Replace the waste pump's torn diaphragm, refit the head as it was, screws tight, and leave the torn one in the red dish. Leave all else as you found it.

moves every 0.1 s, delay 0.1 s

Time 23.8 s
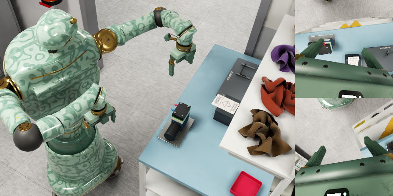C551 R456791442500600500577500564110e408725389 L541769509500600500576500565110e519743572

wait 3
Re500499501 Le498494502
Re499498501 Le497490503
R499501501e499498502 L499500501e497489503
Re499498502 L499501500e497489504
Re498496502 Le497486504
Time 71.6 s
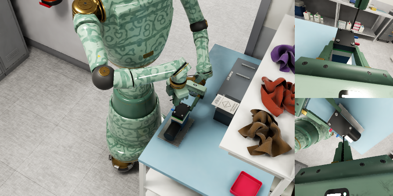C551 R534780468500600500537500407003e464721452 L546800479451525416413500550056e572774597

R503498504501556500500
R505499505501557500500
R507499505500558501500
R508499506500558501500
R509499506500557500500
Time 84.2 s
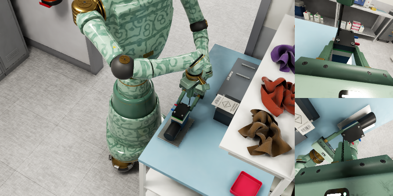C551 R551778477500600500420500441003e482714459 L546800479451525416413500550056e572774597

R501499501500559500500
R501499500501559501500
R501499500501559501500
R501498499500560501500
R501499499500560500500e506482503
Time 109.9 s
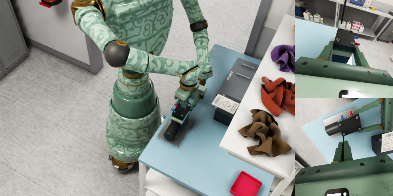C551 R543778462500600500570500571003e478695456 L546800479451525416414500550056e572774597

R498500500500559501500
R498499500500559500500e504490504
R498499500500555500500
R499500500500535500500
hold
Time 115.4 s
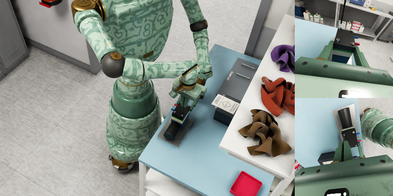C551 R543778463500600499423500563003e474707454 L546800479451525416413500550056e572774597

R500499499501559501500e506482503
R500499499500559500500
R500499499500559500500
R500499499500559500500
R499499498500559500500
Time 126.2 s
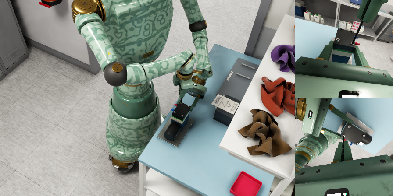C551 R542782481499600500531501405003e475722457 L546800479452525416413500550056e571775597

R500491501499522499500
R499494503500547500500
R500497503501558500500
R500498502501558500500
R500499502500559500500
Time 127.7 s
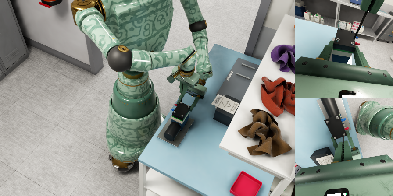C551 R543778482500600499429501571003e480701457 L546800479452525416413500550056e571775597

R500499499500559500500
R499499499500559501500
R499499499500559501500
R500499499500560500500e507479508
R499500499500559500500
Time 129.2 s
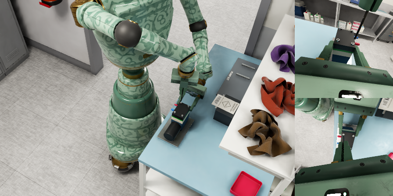C551 R543778480500600500599500483003e487681466 L546800479452525416413500550056e571775597

R499511500500503500500
R500508500500498500500
R501504501500478499500
R501501500500456499500
R501501500501447500500
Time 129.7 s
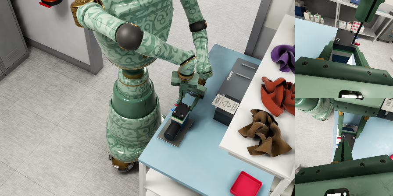C551 R543782480500600500600500492003e487684465 L546800479452525416413500550056e571775597

R501501501501444500500
R501500501500445499500
R501500501500444499500
R501500501500444500500
R501500501500444500500
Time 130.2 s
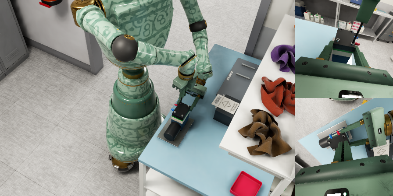C551 R543782481500600500560500580003e483694460 L546800479452525416413500550056e571775597

R500500501500445499500e496514496
R500500501501445499500
R500500501500446499500
R500500501500445499500
R500500501500445499500
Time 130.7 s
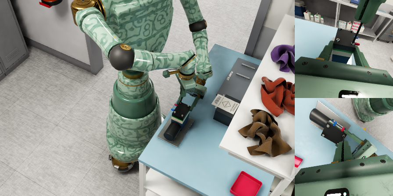C551 R543782481500600500461500592003e481702458 L546800479452525416413500550056e571774597

R499499500500445499500
R499499500499446499500
R499500500499445499500
R499500500499445499500
R499500499500445499500
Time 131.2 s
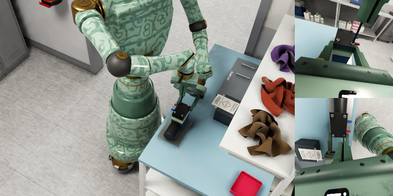C551 R543782482500600500401500514003e478710457 L546800479452525416413500550056e571774597

R500499499500445499500
R500499499499445499500
R500499498499445499500
R500499498499445499500
R500500498499446499500
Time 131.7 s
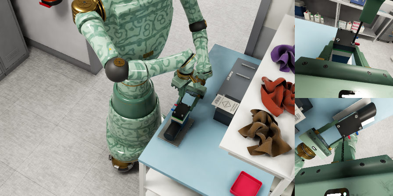C551 R542782482499600500437500422003e476716457 L546800479452525416413500550056e571774597

R501500498499445498500
R501500498500445499500
R501498498500449499500
R501494499499469499500
R501491500499493499500
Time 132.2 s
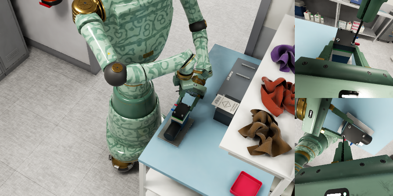C551 R542782481499600501532501405003e475722457 L546800479452525416413500550056e571774597

R500491501500522499500
R500494502500546500500
R500497502500558501500
R500499502501559501500
R500499502501559500500
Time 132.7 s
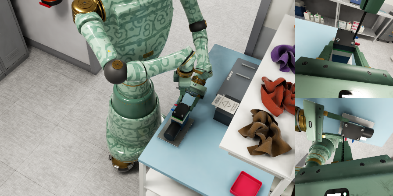C551 R542779481500600500485499401003e475717456 L546800479452525416413500550056e571774597

R500499501500558500500
R501499501500559500500e505481500
R501499501500559500500
R501499501500559501500
R501499501500559501500
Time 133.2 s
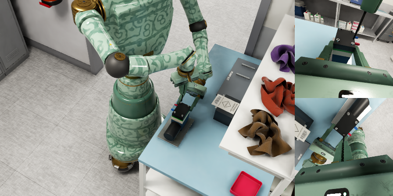C551 R543778482500600500405500469003e477708456 L546800479452525416413500550056e571775597

R501498500500559500500
R501499500500559500500
R501499500501559500500
R501499499500559500500
R500499499500559501500
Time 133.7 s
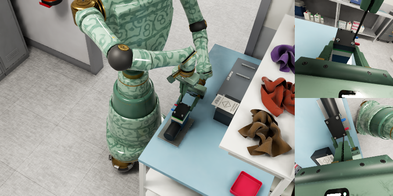C551 R543778481500600500430500571003e480700457 L546800479452525416413500550056e571775597

R500499499500559501500
R500499499500560500500
R500499499500559500500e506480507
R499500499500558500500
R499499499500560500500
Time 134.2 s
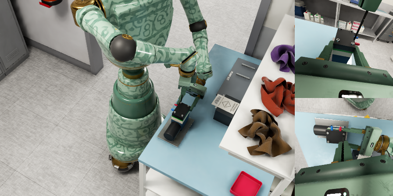C551 R544778481500600500532500595003e483691460 L546800479452525416413500550056e571775597

R498499500500559501500
R498500500500560501500
R498500500500559500500e505489507
R498499500500554500500
R498500500500534500500
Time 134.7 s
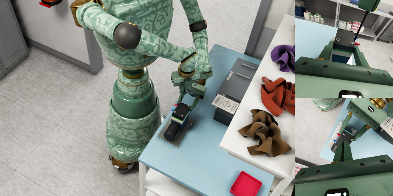C551 R543778480500600500599500513003e486682465 L546800479452525416413500550056e571775597

R500500500500513500500
hold
hold
R499503501499501500500
R499506501499502500500
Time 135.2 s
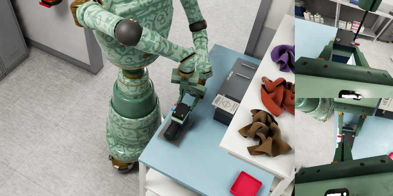C551 R543778480500600500598500482003e487680466 L546800479452525416413500550056e571774597

R500508501
R500507500500497500500
R500504499500478500500
R501501500501457500500
R501501500501447500500
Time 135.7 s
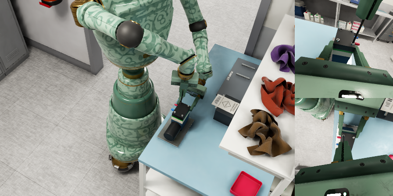C551 R543781480500600499600500494003e488683466 L546800479452525416413500550056e571774597

R501501500501444499500
R501500501500444499500
R501500501500445500500
R501500501500444500500
R501500501500445499500
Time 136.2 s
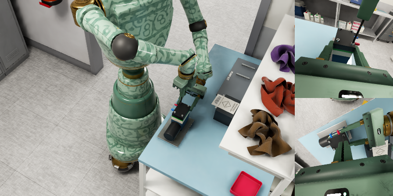C551 R544781481500600500558501581003e484692460 L546800479452525416413500550056e571774597

R500500501500446499500
R500500501500446500500
R500500501500445500500e496511497
R500500501500445499500
R499500501500445499500
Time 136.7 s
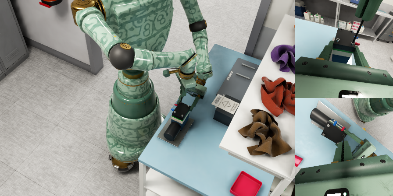C551 R544781481499600500460500592003e481701458 L546800479452525416413500550056e571774597

R499500501499446499500
R499499500499445499500
R499499500500445500500
R499500499500445500500
R499500499499445499500
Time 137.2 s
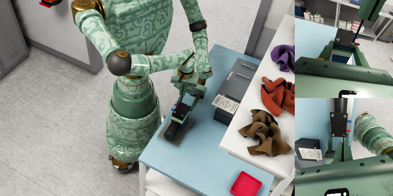C551 R543781482499600500401499514003e478708457 L546800479452525416413500550056e571774597

R499500499499445499500
R500499498499445499500
R500499498500446499500
R500499498500445499500
R500500498499445498500
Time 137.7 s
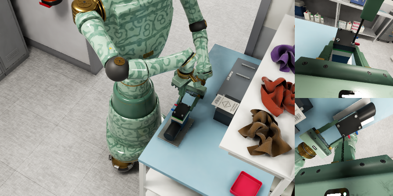C551 R542781482499600501437500422003e476715456 L546800479452525416413500550056e571774597

R501500498499445498500
R501499498499445499500
R501498498499449499500
R501495499499468499500
R501491499500493499500
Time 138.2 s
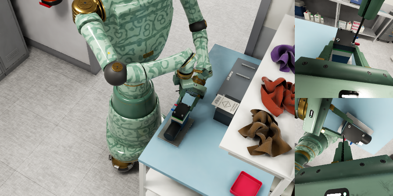C551 R542781481499600500532500405003e475721457 L546800479452525416413500550056e571775597

R501491501500522499500
R500494502500546500500
R499497503500557500500
R500498503501559500500
R500499502501558500500
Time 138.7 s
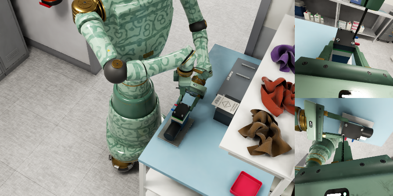C551 R542778481500600499485499401003e475716456 L546800479452525416413500550056e571774597

R501499501500559501500
R501499501500559501500
R501499501500559500500
R501499501500559500500
R501499501500559500500e507481503
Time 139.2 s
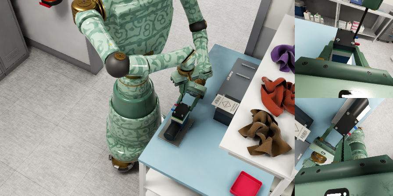C551 R543777482500600500405500469003e477708456 L546800479452525416413500550056e571775597

R502499500500559500500
R502499499500559500500
R501499499501559500500
R500499500501560500500
R500499499500559501500
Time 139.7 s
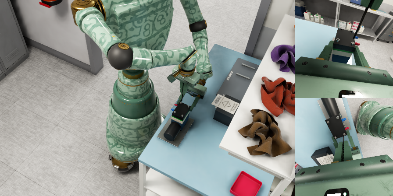C551 R544777481500600500430500571003e480699457 L546800479452525416413500550056e571775597

R500499499500559501500
R500499499500559500500
R499499499500559500500e506480507
R499499498500559500500
R499499499500560500500
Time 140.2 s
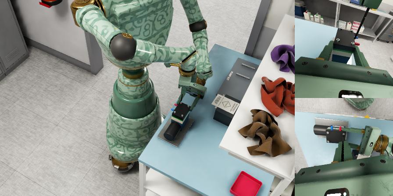C551 R544777481500600500532500595003e483690460 L546800479452525416413500550056e571774597

R498500500500559501500
R498500500500559501500
R498500499500560500500e502490505
R498499500499555500500e500497501
R498499500499534500500
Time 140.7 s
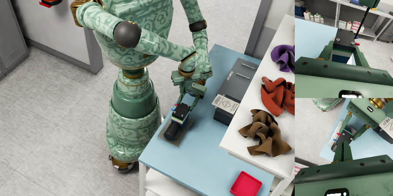C551 R543777480500600500599500513003e486681465 L546800479452525416413500550056e571774597

R500499500500513500500
R500500500
hold
hold
hold
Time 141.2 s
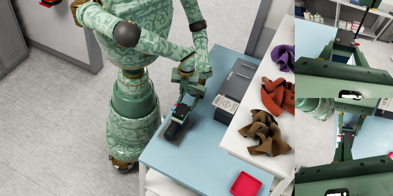C551 R543777480500600500598500483003e486681465 L546800479452525416413500550056e571774597

R500504501500503500500
R499509501500505500500
R500510501500504500500
R500508501
R500505500
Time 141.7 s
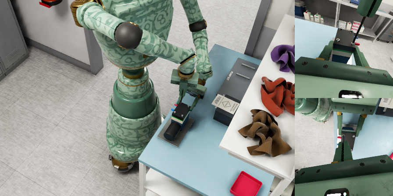C551 R543780480500600500597500478003e487682465 L546800479452525416413500550056e571774597

hold
hold
R500501500500476500500
R501501500500452499500
R501501501500443499500
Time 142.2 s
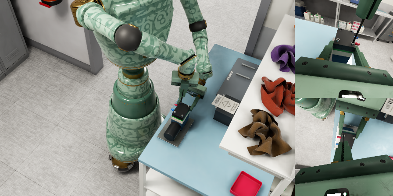C551 R543781480500600500600500501003e487684464 L546800479452525416413500550056e571774597

R501500501500443500500
R502500501500442500500
R501500501501442500500
R501500501501443499500
R501500501500442499500
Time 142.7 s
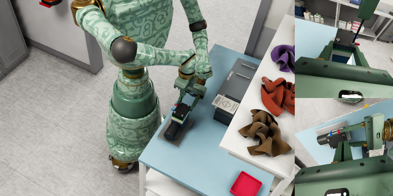C551 R544781481500600500547500588003e483694460 L546800479452525416413500550056e571774597

R500500501500443499500
R500500501500443499500
R500500501500443499500
R500500501499442500500
R500500501499443499500e496510498
